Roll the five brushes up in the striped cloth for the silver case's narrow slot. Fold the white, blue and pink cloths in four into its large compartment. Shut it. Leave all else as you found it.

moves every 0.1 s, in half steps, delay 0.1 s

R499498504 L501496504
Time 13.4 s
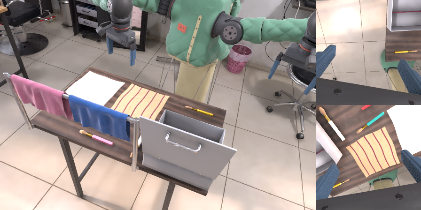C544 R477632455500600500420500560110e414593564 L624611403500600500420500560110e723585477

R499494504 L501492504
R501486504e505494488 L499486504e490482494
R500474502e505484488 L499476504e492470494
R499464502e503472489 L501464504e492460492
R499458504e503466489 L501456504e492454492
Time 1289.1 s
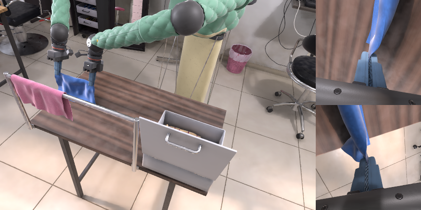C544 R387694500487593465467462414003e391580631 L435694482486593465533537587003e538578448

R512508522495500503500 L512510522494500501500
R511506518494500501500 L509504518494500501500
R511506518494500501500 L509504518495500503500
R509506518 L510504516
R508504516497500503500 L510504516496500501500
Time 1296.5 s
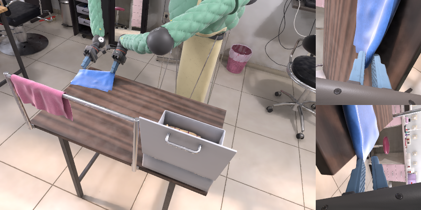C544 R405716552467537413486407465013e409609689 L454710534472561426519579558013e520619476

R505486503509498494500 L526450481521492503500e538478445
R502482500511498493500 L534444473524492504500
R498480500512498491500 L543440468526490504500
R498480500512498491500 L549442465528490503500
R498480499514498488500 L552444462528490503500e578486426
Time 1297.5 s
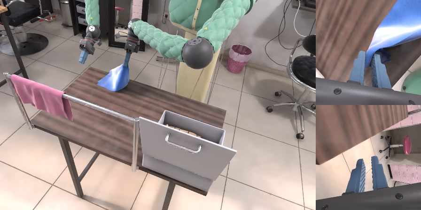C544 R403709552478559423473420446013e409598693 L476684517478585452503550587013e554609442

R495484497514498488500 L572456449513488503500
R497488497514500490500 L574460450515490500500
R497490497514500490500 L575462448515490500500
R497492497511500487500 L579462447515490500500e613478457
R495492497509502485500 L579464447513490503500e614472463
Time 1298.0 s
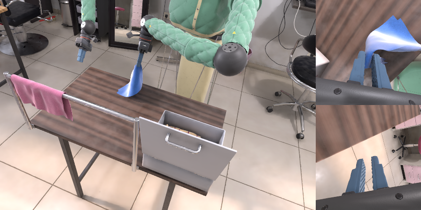C544 R402706551485570431466430437013e408594692 L495673503480590462493537592013e580605428

R498494499509504487500 L577466447513490503500
R497494497511506487500 L578468449513490501500
R497494497511506487500 L582468448515490500500
R499494494509504487500 L575472454515490500500
R501496498506502492500 L548484471e575486493
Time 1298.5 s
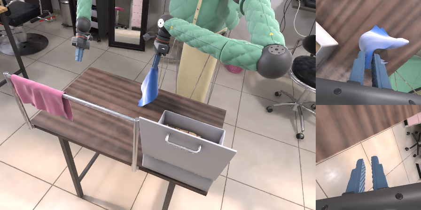C544 R400705550491577437456440433013e406591690 L514665491482594471485526595013e615599420

R502496500 Le520490497
L500498500500500500500
hold
hold
hold
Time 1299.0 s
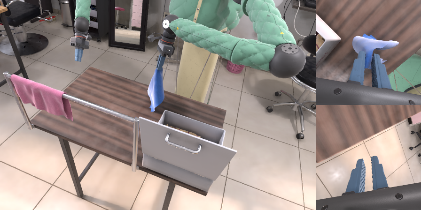C544 R400705549493579439453443432013e406591689 L519664487482595474483523596013e624596420

L508498500
R506496500
L504498501
hold
hold
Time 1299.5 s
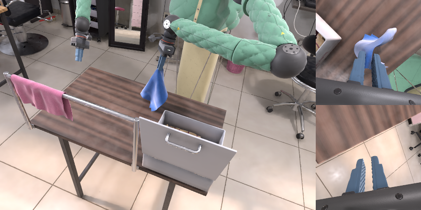C544 R400704549493579439453443432013e406591689 L520664487482595474483523596013e625596420

hold
hold
hold
R500494498503502495500 L534488481504496501500
R499494496507504488500 L566478460509492502500
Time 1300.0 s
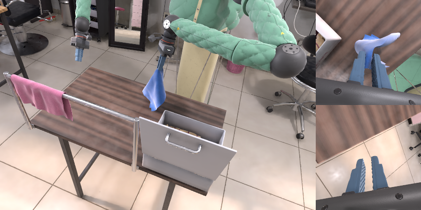C544 R400704549493579439453444432013e406591689 L520663487482595474483522596013e625596420

R500492492511504485500 L584474448509490502500
R499492494511504487500 L582476450509492502500e624472516
R495494495509504487500e486498470 L579476453506494500500
R494494493509504487500 L577478454504494501500
R496496493511504487500 L577478454504494501500
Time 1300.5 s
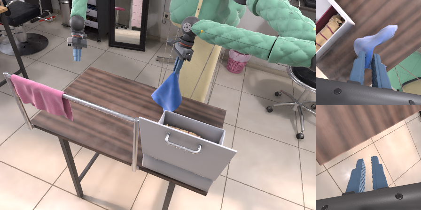C544 R399703548501584446444456430013e404590685 L541657474482596480475515596013e657590423

R496494493511504485500 L580480451506494500500
R498492492509506485500 L580478451506494500500
R498494492509506487500 L583480452506494500500
R498494492511504487500 L583480454506494500500
R496494491511504487500 L581482454504492501500
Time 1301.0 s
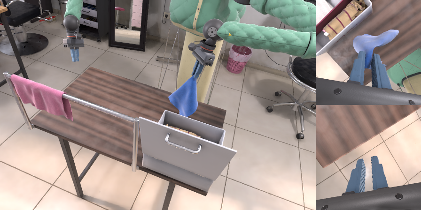C544 R397703546509588453437469429013e402590680 L560653462482597484471510595013e690586437

R496496491509504487500 L575484456504492501500
R496496493507504488500 L572486457504494501500
R496496493508504490500 L569488462504496501500
R498496492508502490500e488500468 L565488465504496501500
R498496492508502490500e488500468 L562490468504496501500
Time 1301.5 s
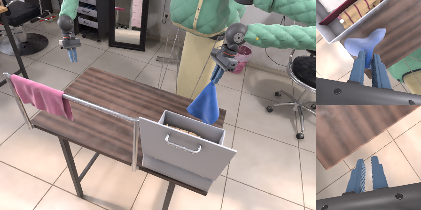C544 R396702543519590461431484429013e400591675 L581649450482598488465505594013e714582454

R497494495506504492500e491502473 L557492471504496499500
R499496494506504492500 L553492472502496500500
R499498496504502493500 L545492476502496501500
R499498496504502493500 L542494479502496501500e526504530
R499496496505502495500e492502477 L539494482502496500500e519506524
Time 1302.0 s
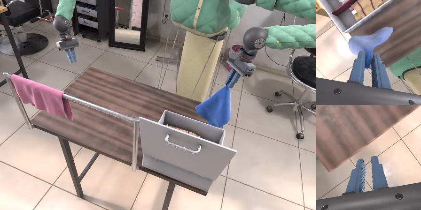C544 R395702542524591465429492430013e398590670 L593648443482598490462502592013e728579468

R499496496505502495500 L533496485502498500500e515502517
L528496487502498500500e510498514
R500500500501500498500 L524498490e505500511
R500498498501500498500 L520496491e506500507
Le498500500
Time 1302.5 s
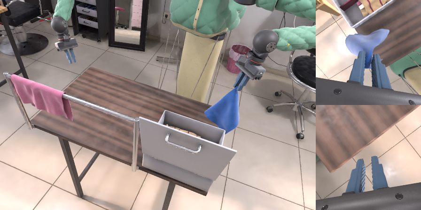C544 R395702541528591468428498431013e397591668 L602647439482598492460500592013e733580475

hold
L500498502
hold
hold
hold
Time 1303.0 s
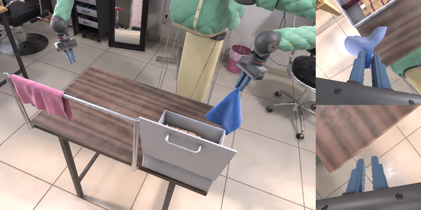C544 R395702540528590468428498431013e397591667 L603647438482598492460501592013e734580476

R500498502
R499500504 L499498504
hold
R499498502
hold
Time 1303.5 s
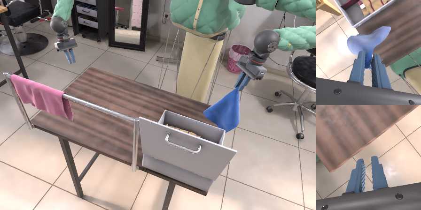C544 R394702541528590468428498431013e397591667 L602647438482598492460501592013e734580476

hold
hold
hold
hold
hold
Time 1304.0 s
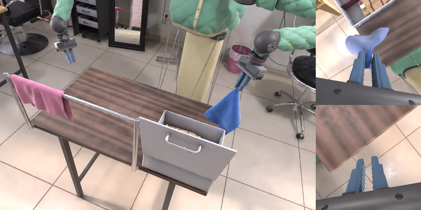C544 R394702541528590468428498431013e397591667 L602647438482598492460501592013e734580476

hold
hold
hold
hold
hold
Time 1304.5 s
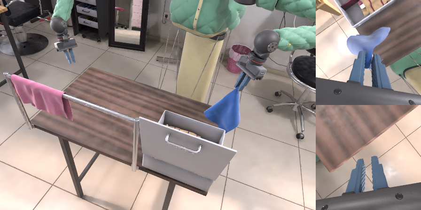C544 R394702541528590468428498431013e397591667 L602647438482598492460501592013e734580476

hold
hold
hold
hold
hold
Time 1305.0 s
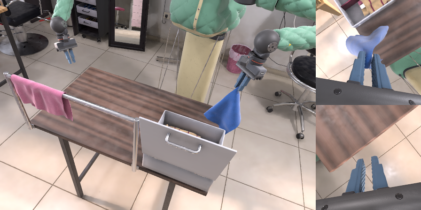C544 R394702541528590468428498431013e397591667 L602647438482598492460501592013e734580476

hold
hold
hold
hold
hold
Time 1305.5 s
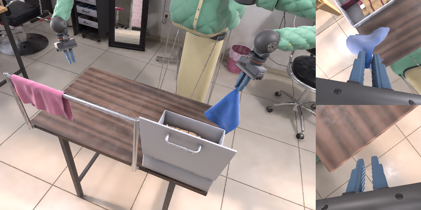C544 R394702541528590468428498431013e397591667 L602647438482598492460501592013e734580476

hold
hold
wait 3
L500496502500498502496
hold
L502498501500500500500
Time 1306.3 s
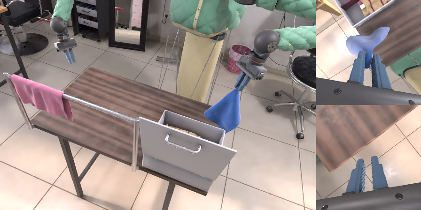C544 R394702541528590468428498431013e397591667 L602647438482598492460500592013e734580476

L502498501500500500497
L502498501500500500500
hold
hold
hold
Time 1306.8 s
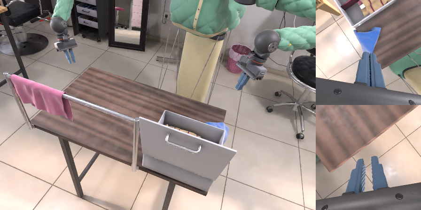C544 R394702541528590468428498431013e397591667 L603647438482598492459500591000e734580476

hold
hold
hold
hold
hold
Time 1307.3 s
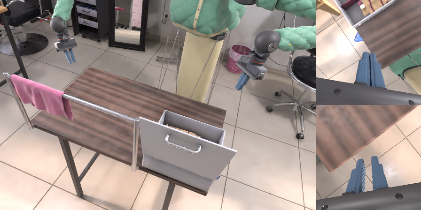C544 R394702541528590468428498431013e397591667 L603647438482598492459500591000e734580476

hold
hold
hold
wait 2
L517502494499506496540
L535508485498510492540
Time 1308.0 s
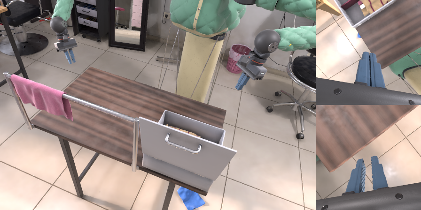C544 R394702541528590468428498431013e397591667 L603647438482598492459500591000e734580476

L554514476499516490540
L569518470498520486540
L578526466498522484540
L584532464496524483540e515500519
L584536464495526481540e510504516
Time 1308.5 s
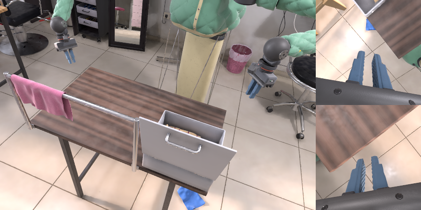C544 R394702541528590468428498431013e397591667 L617652432491599493474505596026e738579483

L582540465497528480536e507502511
L576542468497526482500
L573544471498524484500
L572550473500524484500
L572554473502524485500
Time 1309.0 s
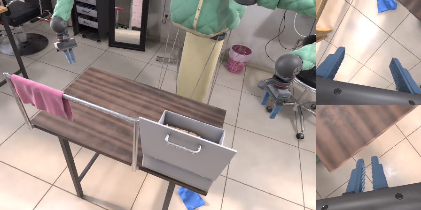C544 R394702541528590468428498431013e397591667 L638663422505599491499509600080e742578489

L568558476505524486500
L564560477503524487500e493504487
L561564478503524487500e492508485
L553560482503522487500
L546554486501518489500
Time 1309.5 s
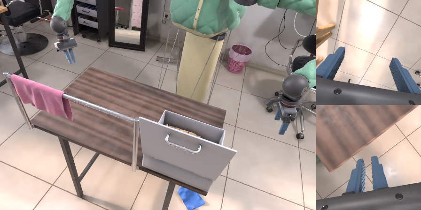C544 R394702541528591468428498431013e397591667 L656680416516598492522504597080e742577489

L534544489500514492500
L525534494500510494500
L517522496501508496500
L510510498
hold
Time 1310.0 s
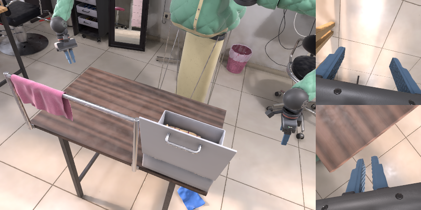C544 R394702540528591468428498431013e397591667 L664691413522597492534500594080e740577486

hold
L501496504
hold
hold
hold
L500500502
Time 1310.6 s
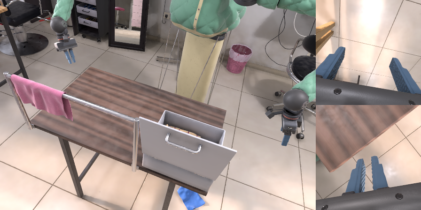C544 R394702541528591468428498431013e397591667 L665692412522597492535500594080e740577486

R500496502 L500502502
Re499508494 L500504502e496514491
Re499512494 L500506502e496518493
Re499514496 L500508502e496518493
Re499514496 L500512502e494520491
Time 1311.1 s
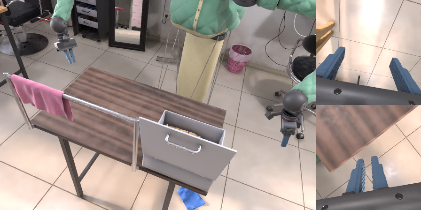C544 R394702541528591468428498431013e397592668 L665694412522597492535500594080e740579486

Re499516496 L499514502e494522491
Re497514497 L499516502e494522491
Re500516498 L500518502e492522494
Re500522500 L501520504e496528493
Re500520500 L500520500e496528491
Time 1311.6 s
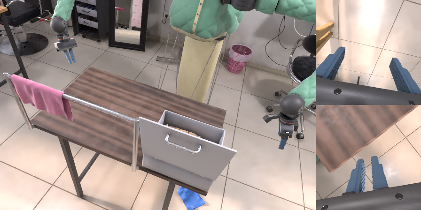C544 R394702540528591468428498431013e398595669 L665699412522597492535500594080e740584486

Re500524500 L500528502e493532489
Re500524500 L500528502e494534491
Re498524499 L500528502e494534491
Re500528502 L500530502e496536493
R500496502e500530502 L501532504e496538491
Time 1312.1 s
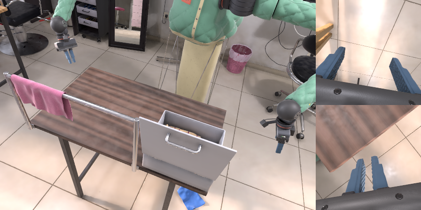C544 R394702541528591468427498431013e398600672 L665707412522597492535500594080e740592485

Re500528502 L500532502e493536489
Re500528500 L500536502e493536487
Re500528500 L500540502e493538487
Re500526498 L500534502e494536491
Re497524497 L500528502e494532491
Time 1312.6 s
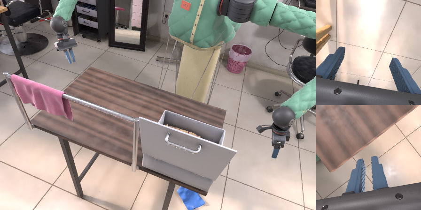C544 R394702541528591468428498431013e399608675 L665716412522597492535500594080e739601485

Re500532500 L500532502e496538491
Re500536502 L500538502e496544493
Re500536500 L500538500e496544493
Re500534500 L500538502e496544491
Re500534500 L500536502e496542493
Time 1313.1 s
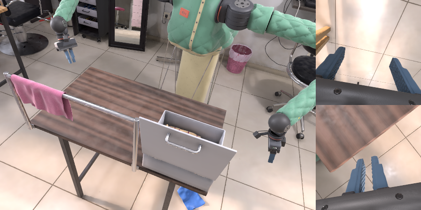C544 R394702541528591468428498431013e400615677 L665728412522597492535500594080e739611485

Re500532498 L500532502e496540493
Re499530496 L500532502e496538493
Re499528496 L500528502e494536493
Re497526497 L500526502e494532493
Re499528496 L500532502e496534491
